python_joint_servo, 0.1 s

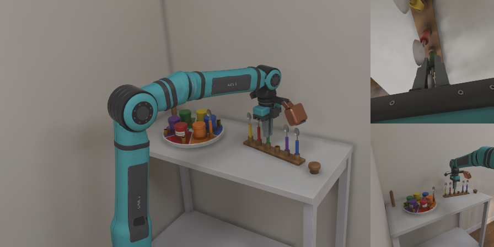R joints 58 4 97 0 79 85, 398 -544 939, 0 0 -100, 60 -80 0, 10. Base. Camera -1040 -204 1690, 91 -2 -42, -7 -99 -11
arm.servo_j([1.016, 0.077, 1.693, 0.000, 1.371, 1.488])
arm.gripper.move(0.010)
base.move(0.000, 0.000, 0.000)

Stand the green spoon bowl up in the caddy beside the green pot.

arm.gripper.move(0.000)
